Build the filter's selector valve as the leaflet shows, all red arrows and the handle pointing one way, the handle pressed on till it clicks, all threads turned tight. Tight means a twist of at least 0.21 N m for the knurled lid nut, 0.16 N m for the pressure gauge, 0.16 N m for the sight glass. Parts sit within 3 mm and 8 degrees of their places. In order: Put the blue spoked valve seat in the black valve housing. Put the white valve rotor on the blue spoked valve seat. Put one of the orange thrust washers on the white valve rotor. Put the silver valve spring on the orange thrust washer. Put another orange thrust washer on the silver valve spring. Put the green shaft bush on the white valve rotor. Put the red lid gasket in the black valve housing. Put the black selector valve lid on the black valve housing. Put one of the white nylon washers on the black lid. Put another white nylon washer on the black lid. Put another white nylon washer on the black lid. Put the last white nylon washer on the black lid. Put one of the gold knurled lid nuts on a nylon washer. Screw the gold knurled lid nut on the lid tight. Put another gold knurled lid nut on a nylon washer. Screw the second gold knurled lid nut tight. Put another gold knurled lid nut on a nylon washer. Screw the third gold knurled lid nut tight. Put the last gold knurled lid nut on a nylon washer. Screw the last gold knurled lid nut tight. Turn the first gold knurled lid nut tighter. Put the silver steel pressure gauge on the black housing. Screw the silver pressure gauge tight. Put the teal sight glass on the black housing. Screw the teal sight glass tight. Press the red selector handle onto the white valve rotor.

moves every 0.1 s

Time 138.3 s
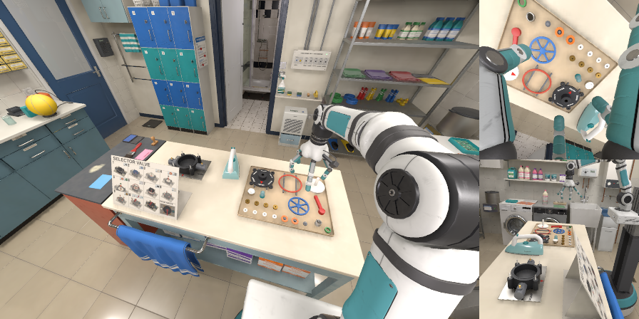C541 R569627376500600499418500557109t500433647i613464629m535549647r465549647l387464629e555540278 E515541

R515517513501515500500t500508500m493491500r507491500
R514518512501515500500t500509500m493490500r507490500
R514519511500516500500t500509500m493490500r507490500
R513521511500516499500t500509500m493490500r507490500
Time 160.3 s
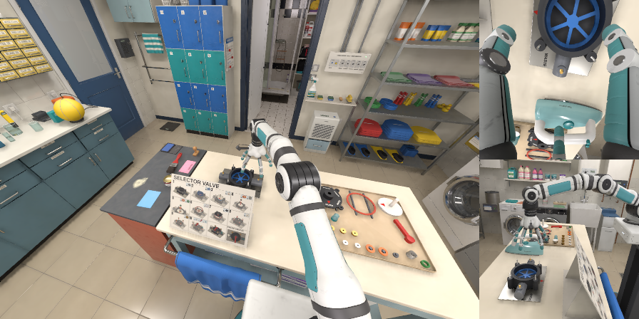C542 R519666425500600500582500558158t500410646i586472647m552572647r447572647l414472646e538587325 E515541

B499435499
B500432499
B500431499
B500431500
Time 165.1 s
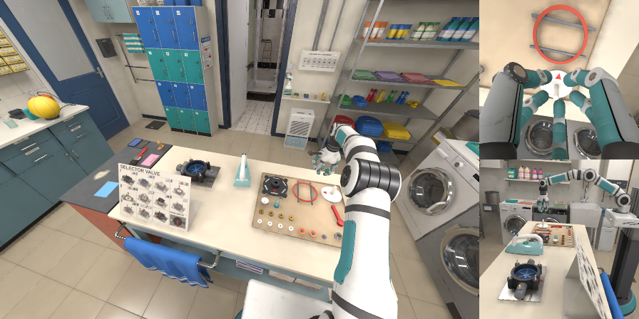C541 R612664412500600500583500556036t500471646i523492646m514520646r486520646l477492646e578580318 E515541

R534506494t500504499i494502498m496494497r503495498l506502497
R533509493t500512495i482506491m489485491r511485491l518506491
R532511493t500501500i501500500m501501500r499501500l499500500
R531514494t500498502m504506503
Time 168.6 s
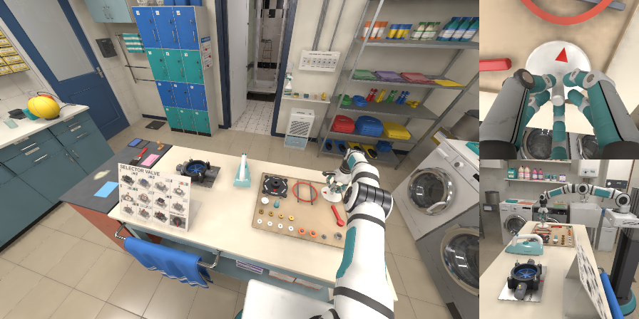C541 R638698409500600500583500555026t500479647i521493647m512517647r487517647l480493647e592607322 E515541

Rt500505500m496495500r503496500l506502500
Rt500505499i494502499m496495499r504495499l506502499
Rt500505500i494502499m496495499r504495499l502501499
Rt500503500i494502500m496495500r503495500
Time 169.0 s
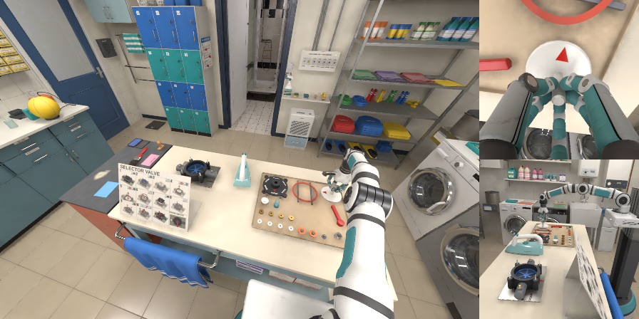C541 R638698409500600500583500555015t500485647i514495647m509512647r491513647l484495647e592607322 E515541

Rt500500499i497501500m499499499r500499499
Rt500508495i490503494m493490493r507490493l514504493
Rt500516490i480507485m487482484r514482484l523507485
Rr514481485l523507485
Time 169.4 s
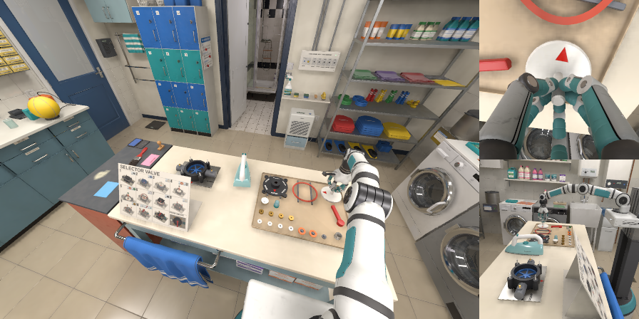C541 R638698409500600500583500555012t500485646i513496646m508511646r492512646l486495646e592607322 E515541

Rr513482486l522507486
Ri481506487m488483487r512482487l521507487
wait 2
R499489498
R499479498
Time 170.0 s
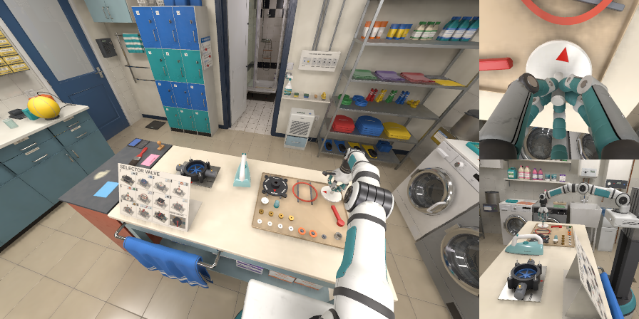C542 R638696408500600500583500555012t500486646i512496646m508511646r492512646l486495647e592606322 E515541

R500467499t500516491i480507486m487482486r512481486l523507486
R500462499
R500465498t500518489i477507483m485480483r514479483l525508483
R500474498t500519487i475508480m484478480r516477480l528508480
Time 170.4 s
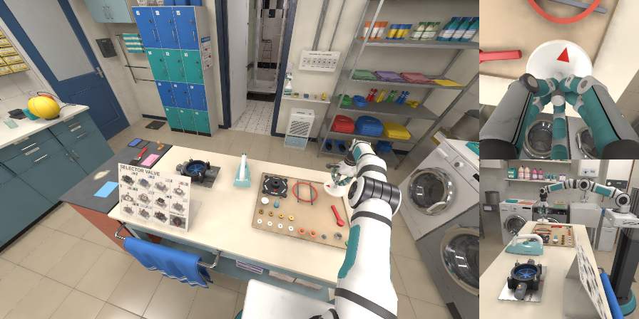C541 R638682409500600500583500555011t500486646i512496646m507511646r492512646l486495647e591598320 E515541

R500486499t500520487i474508479m483476479r516476479l529509479
R499495499i474508480
hold
hold
hold
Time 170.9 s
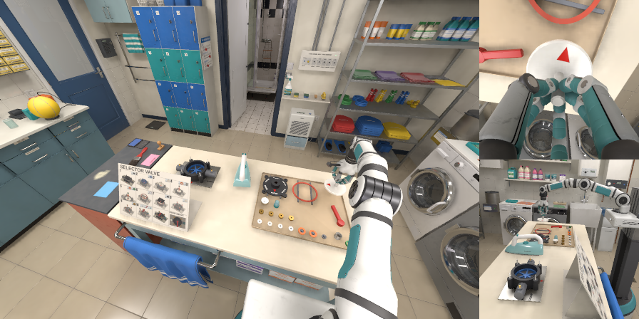C541 R638680409500600500583500555011t500486646i512496646m507511646r492512646l486495647e591597320 E515541

B500505500
B501514500
B501525500
B502535501
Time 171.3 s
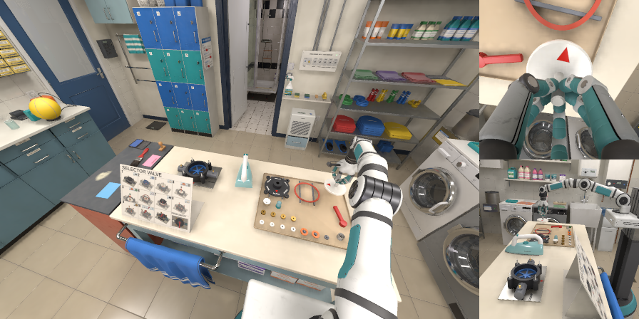C541 R637680409499600500583500555011t500486646i512496646m507511646r492512646l486495647e589598320 E515541

B502544501
B503551501
B503557501
B503562501
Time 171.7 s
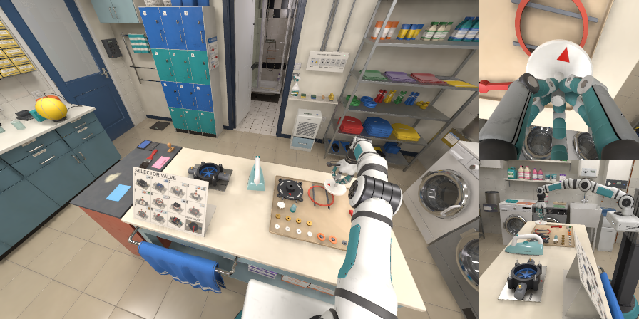C541 R638680409500600500583500555011t500486646i512496646m507511646r492512646l486495647e590597320 E515541

B504566501
B504568501
B504569501
B503568501
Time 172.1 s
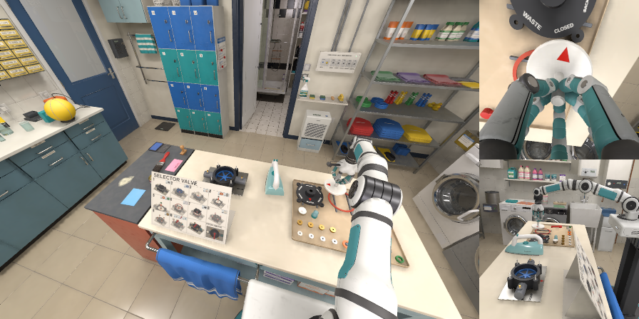C541 R638680409500600500583500555011t500486646i512496646m507511646r492512646l486495647e591597320 E515541

B503565501
B503560501
B503554501
B503547501
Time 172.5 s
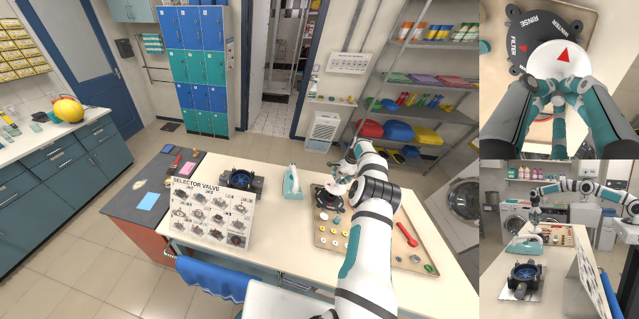C542 R639680409500600500583500555011t500486646i512496646m507511646r492512646l486495647e592597320 E515541

B502539501
B502530501
B501520500
R502498498t499520487i474507481m485476480 B500510500
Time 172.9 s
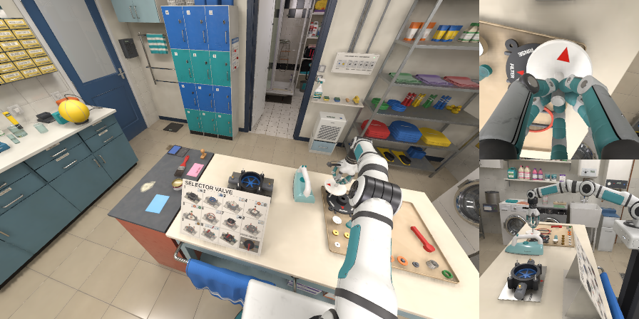C542 R639680408500600500583500555011t500486646i512496646m507511646r492512646l486495647e592597320 E515541

hold
hold
hold
hold
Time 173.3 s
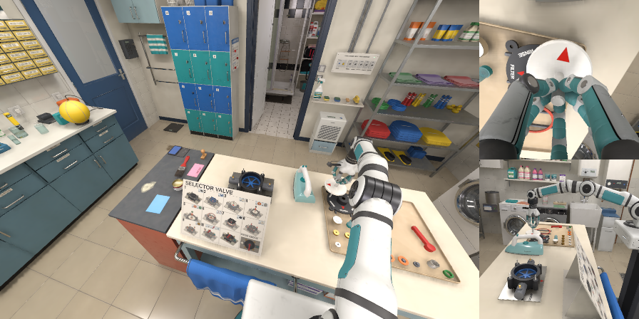C541 R638680409500600500583500555011t500486646i512496646m508510646r492512646l486495647e591597320 E515541

hold
hold
hold
R499488499
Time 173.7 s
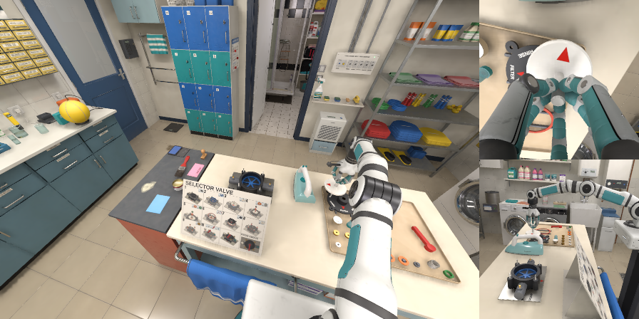C541 R638680409500600500583500555011t500486646i512496646m508510646r492512646l486495647e591597320 E515541

R496476499500499500500
R488463500500496500500
R479458501500492500500
R468460503500488500500
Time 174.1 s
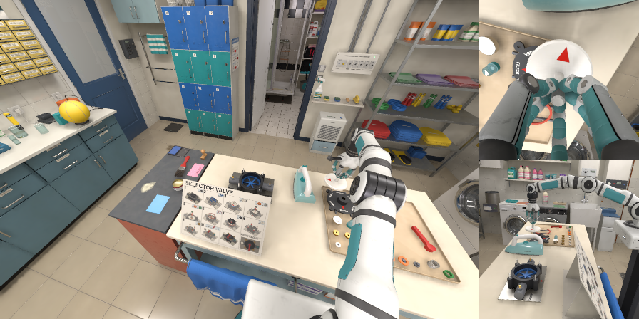C541 R634667409500600500580500560011t500486646i512496646m508510646r492512646l486496647e588590319 E515541

R459467504500485500500
R453475505500483500500
R451480505500482500500
R449485505500481501500
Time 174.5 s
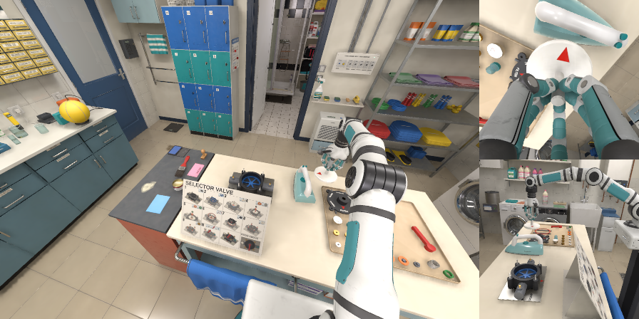C541 R615656412500600500563500578011t500486646i512496646m508510646r492512646l486496647e578578317 E515541

R449488506500481501500
R448491506500481500500
R448492506500481500500
R448492505500482500500
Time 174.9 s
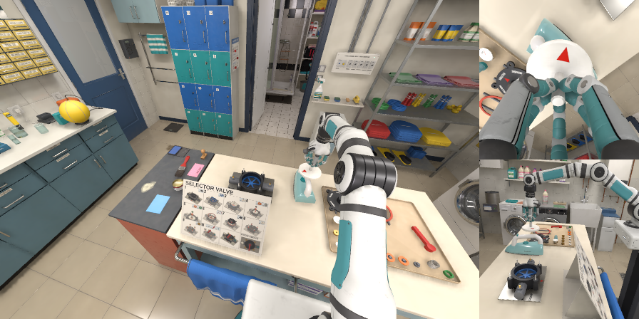C541 R592652415500600500538500592011t500486646i512496646m508510646r492512646l486495647e568572316 E515541

R449493505500482501500
R449493506500481501500t499520487r515475480l529508479
R449494506500481500500
R449495506500482500500
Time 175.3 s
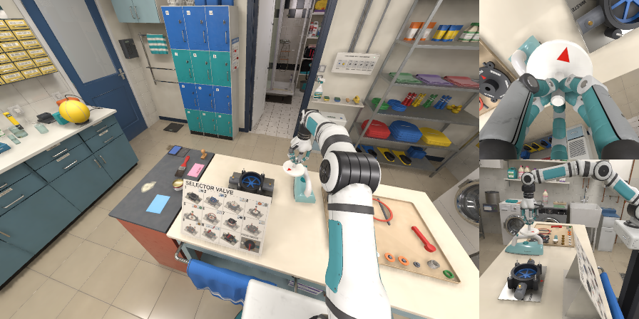C541 R570650418500600500511500599011t500486646i512496646m508510646r492511646l486495647e559571317 E515541

R449496505500482501500
R449497505500481501500
R449497506500481500500
R449499506500482500500
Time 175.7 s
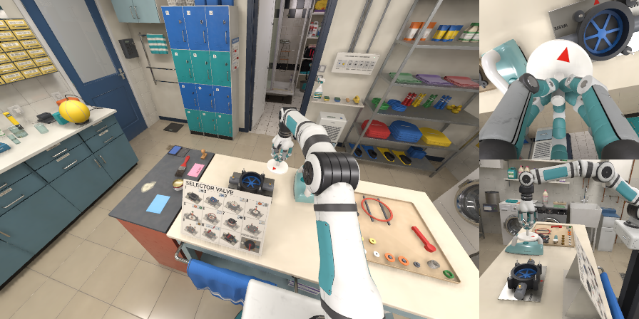C541 R550649420500600500487500599011t500486646i512496646m508510646r492511646l486495647e550573319 E515541

R449503506500482501500
R450508505500481501500
R452515504500482500500
R459524504501484500500
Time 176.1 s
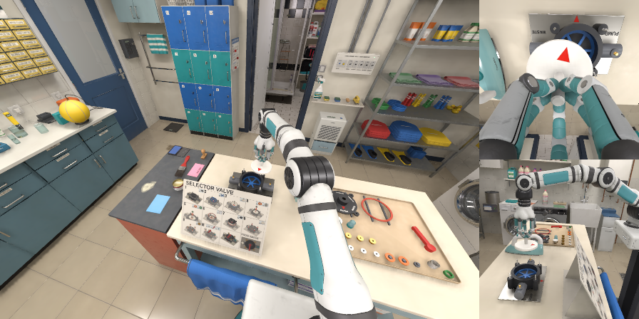C541 R526653423500600499457501590011t500486646i512496646m508510646r492511646l486495647e540580322 E515541

R467532504501487501500
R478539502500491501500
R488542500500495501500
R496535499
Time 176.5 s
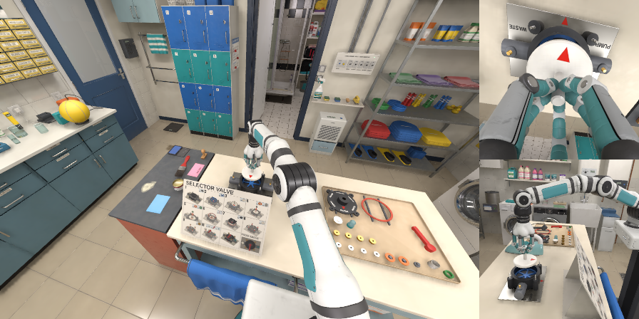C542 R515670424499600499445500583011t500486646i512496646m508510646r492511646l486495647e535590326 E515541

R500524498t499520487i474506481l529509478
R501512498
hold
hold
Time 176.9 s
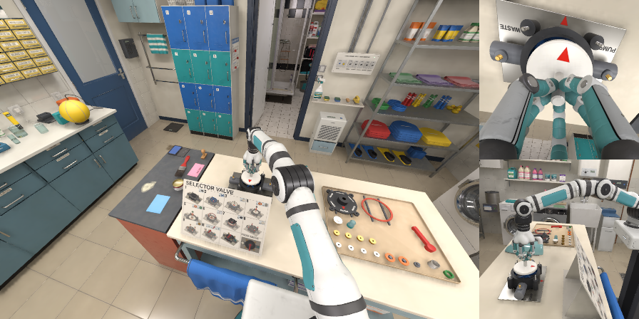C542 R515677425499600499445500583011t500486646i512496646m508510646r492511646l486495647e535592327 E515541

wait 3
R502498498
R502497498
R502497498
hold
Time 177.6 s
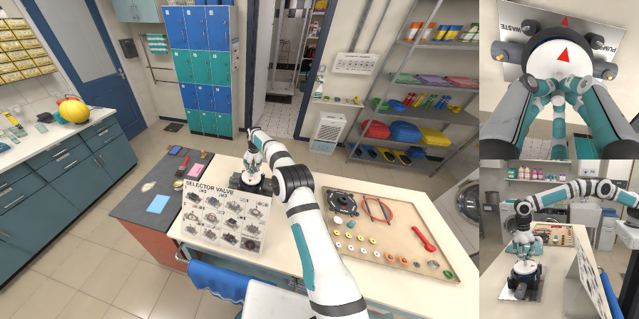C541 R515677424499600499445500583011t500486646i512496646m508510646r492511646l486495647e535591327 E515541

Rt499520487
Rt499520487
R500500498501499499500t499520487m485477481
R500503498501499497500t499520487
R500506497501499497500t499520487
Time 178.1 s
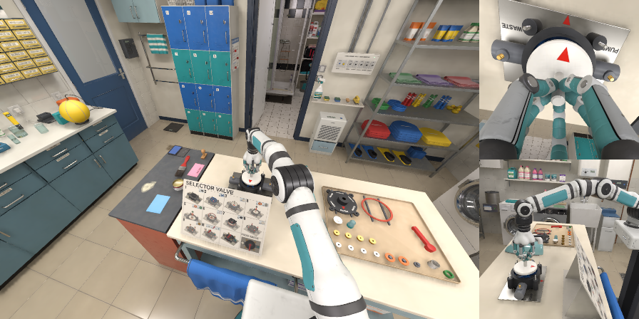C541 R515678424502600500444501583011t500486646i512496646m508510646r492511646l486495647e535591327 E515541

R501508498501499498500t499520487
R501508498501499498500t499520487
R500508498t499520487
R500509498t499520487
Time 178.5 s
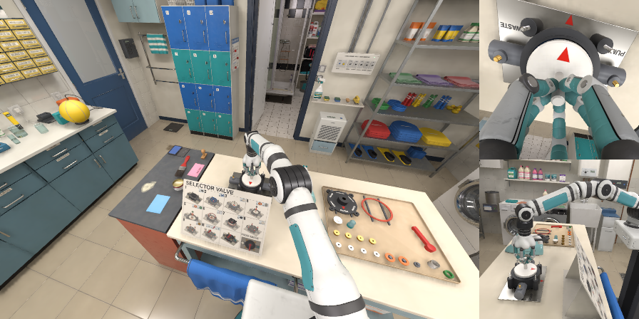C541 R515682424504600501443501582011t500486646i512496646m508510646r492511646l486495647e534592327 E515541

R501512498t499520487
R501513498t499520487
R501511498t499520487l530509478
R501506499t499520487
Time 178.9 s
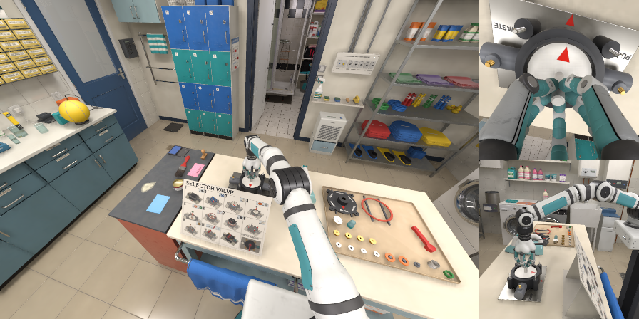C542 R515688424504600501443501582011t500486646i512496646m508510646r492511646l486495647e534595327 E515541

Rt499520487
Rt499520487
Rt499520487
Rt499520487
R500499498t499511494i486503491m492488491r508487491l516505490
Rt500501500i499500500m500499500r500499500l501500500
Rt500499500i501500500m500501500r500501500l499500500
hold
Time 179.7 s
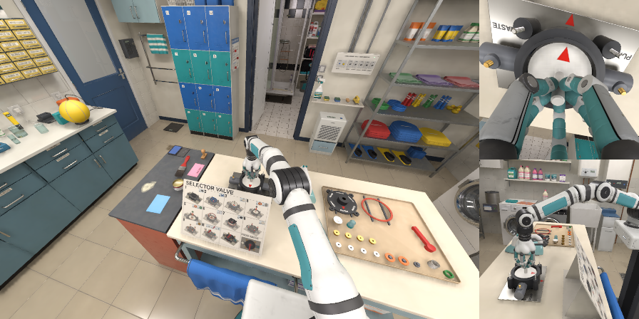C541 R515688424504600501443501582015t500484647i514495647m508512647r491513647l484495648e533595328 E515541

Rt500500499i500500499m500500499r500500499l500500499
Rt500499499i501500499m501500499r500500499l500500499
Rt500495499i505498499m503504499r497504499l496498499
Rt500491500i509497500m507508500r494507499l492497499
hold
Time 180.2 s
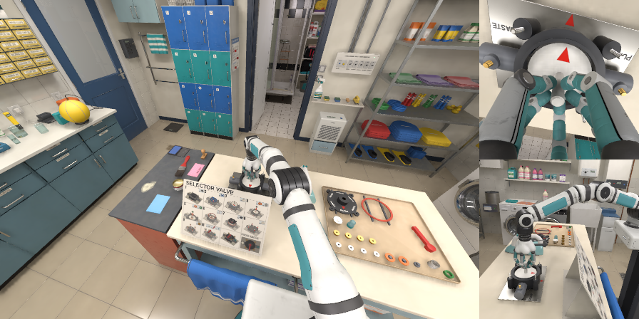C541 R515689424504600501443501582019t500481646i516495645m510514646r490515646l482494646e533596328 E515541

Rt500496501m504505501r497504501l495499500
Rm501502501l499500501
hold
Rt500501500
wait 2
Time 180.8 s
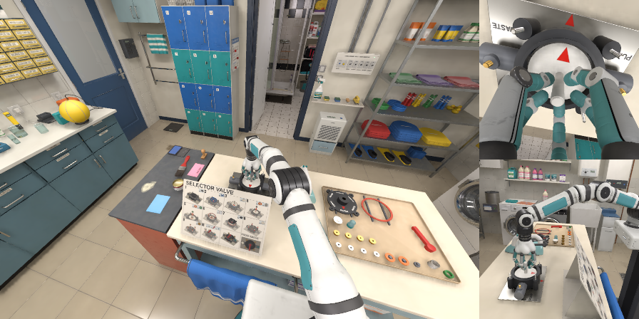C541 R515689424504600501443501582033t500476647i523492646m515520647r486520647l477492647e533595328 E515541

R501488499t500496500i503499501m502503500r498503500l497499500
R502477498t500495500i505499501m503504500r497504500l495499500
R505471495
R511472491i503499500l497499500
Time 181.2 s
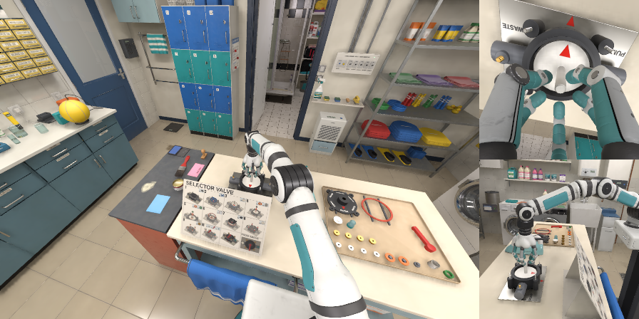C541 R516680423504600501443501582041t500471647i527491647m517523647r483523647l473492647e534591326 E515541

R525478482t500499500
R539484473500501501500
R546490468
R547493467500502500500
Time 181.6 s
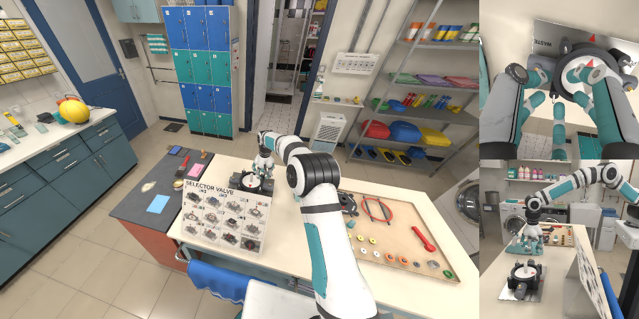C541 R532674413503600502444500583042t500471647i528491647m517524647r483524647l472491647e541574319 E515541

R547496467
R547497467499502500500
R547499467499503500500
R547499467
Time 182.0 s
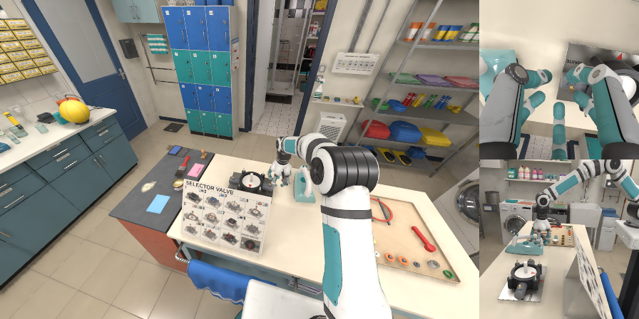C541 R552674399503600501447500585042t500471647i528491647m517524647r483524647l472491647e550562310 E515541

R547499467500502500500
R547499467500502501500
R547500467499502501500
R547500467499502500500
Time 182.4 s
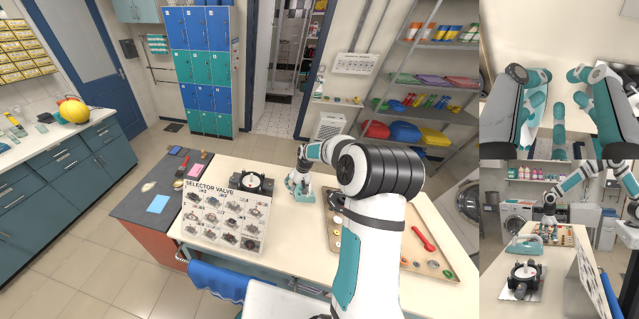C541 R570674387501600501449500586042t500471647i528491647m517524647r483524647l472491647e558555302 E515541

R547501467499503500500
R547501467
R547501467500502500500
R547501467500502500500
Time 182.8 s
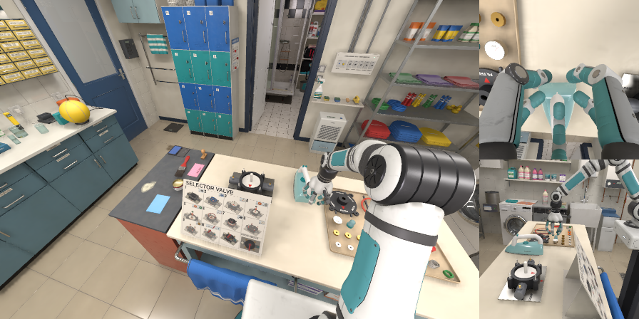C541 R593675372501600501452499588042t500471647i528491647m517524647r483524647l472491647e566551295 E515541

R547502466500503500500
R547502467
R547503467499502499500
R547504467499503500500
